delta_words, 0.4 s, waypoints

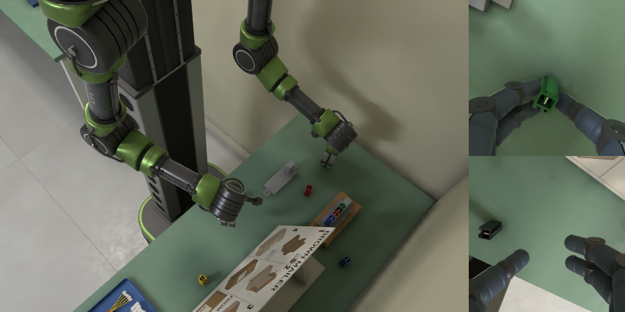R 16 1118 477, 0 100 0, -14 0 -99, 35, tips 0 -27 145, 12 26 147, -12 26 147. L 350 1197 710, -4 100 -4, 42 5 91, 12, tips 0 15 146, 12 -14 148, -12 -13 147. Base. Camera 2019, 2 86 51, 100 -2 0

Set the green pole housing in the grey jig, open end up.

R left 1 close 1t500500500i500500500m500500500 L left 10 up 20 near 5 cw 5 close 12t500492497i500506499m500500500 B499500500
